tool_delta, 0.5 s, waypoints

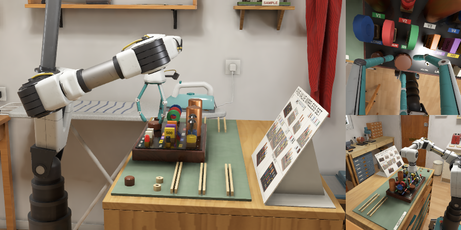R -67 426 1731, 0 100 0, -42 0 -91, 63, tips 0 -38 200, 33 19 200, -33 19 200. Base. Camera 527, 0 23 97, 100 -1 0

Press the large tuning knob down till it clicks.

R500501498500500500464t500519501i483490501m518490500 B500500500
